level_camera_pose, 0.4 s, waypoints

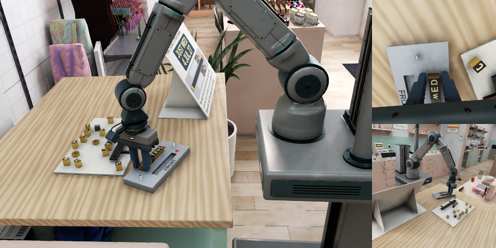R -165 591 816, 0 100 0, -88 0 47, 26. Base. Camera 629, -3 49 87, 100 6 0
R459648454500600500412500547026 B500500500

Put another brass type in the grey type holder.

R455641457500600500417500555026
